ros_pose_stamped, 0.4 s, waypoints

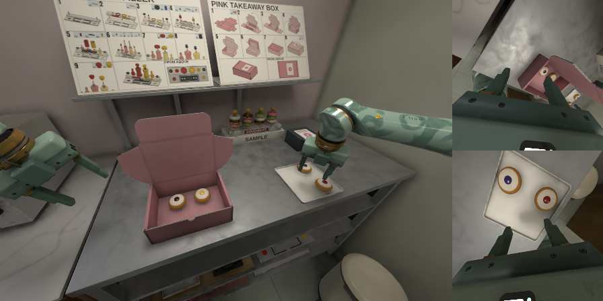R 466 -426 89, 11 -10 -99, -77 -64 -2, 66. L 516 203 181, 18 -32 -93, 44 -82 37, 70. Base. Head -18 35. Camera 197 -27 442, 78 -25 -57, -31 -95 0
right_pose: {position: {x: 0.4657, y: -0.4261, z: 0.0893}, orientation: {x: 0.902, y: -0.426, z: 0.073, w: 0.023}}
right_gripper: {position: 0.0657}
left_pose: {position: {x: 0.5164, y: 0.2026, z: 0.1805}, orientation: {x: 0.952, y: 0.243, z: 0.050, w: 0.181}}
left_gripper: {position: 0.0704}
base: {forward: 0.0000, left: 0.0000, turn_left: 0.000}
head: {pan: -0.315, tilt: 0.612}

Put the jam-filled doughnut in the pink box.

right_pose: {position: {x: 0.4457, y: -0.4963, z: 0.0777}, orientation: {x: 0.855, y: -0.514, z: 0.063, w: 0.032}}
left_pose: {position: {x: 0.5166, y: 0.2029, z: 0.1804}, orientation: {x: 0.952, y: 0.243, z: 0.050, w: 0.181}}
base: {forward: 0.0000, left: 0.0001, turn_left: 0.001}
